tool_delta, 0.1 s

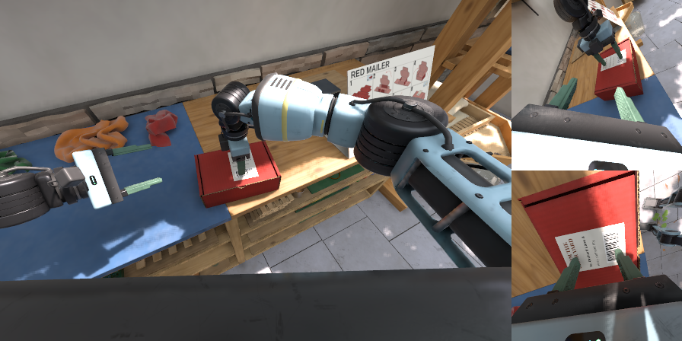R -52 460 374, 0 100 1, 27 1 -96, 64. L -243 348 275, 71 35 61, 18 75 -63, 69. Base. Head -1 53. Camera 558, 0 80 59, 100 0 0

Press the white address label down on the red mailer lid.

R523500500499500500500 L501500500500500500499 B500500500 E501500
